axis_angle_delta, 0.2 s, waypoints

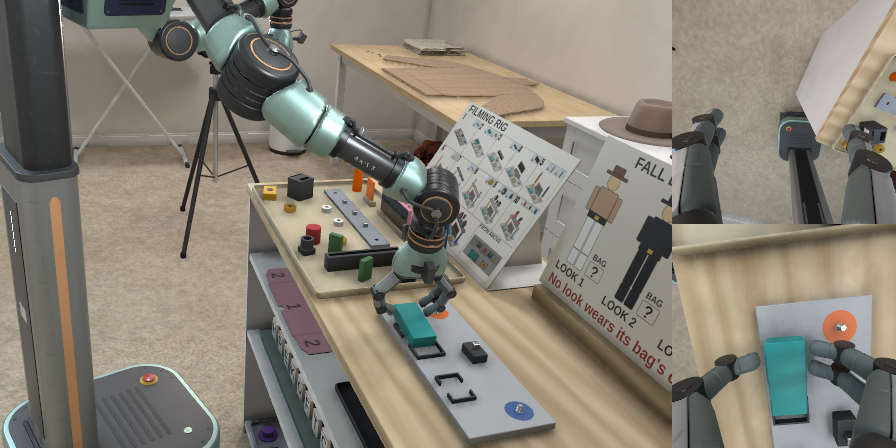R 296 -656 38, 8 19 -98, 93 -37 0, 47, tips 0 -32 131, 12 32 132, -12 32 132. L 567 183 218, 0 0 -100, 0 -100 0, 126, tips 0 75 145, 12 -74 147, -12 -74 147. Base. Camera -445 -1355 643, 58 71 -41, 79 -60 8

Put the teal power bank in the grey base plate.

right position: 0.0 0.1 -0.7; rotation: 0.98 0.00 0.19 0.1; gripper: 4.1; thumb: 0.0 0.3 -0.2; index: 0.0 -0.4 -0.1; middle: 0.0 -0.4 -0.2
left position: 0.0 0.0 0.0; rotation: -0.62 0.79 0.01 0.1
base: 0.0 0.0 0.0
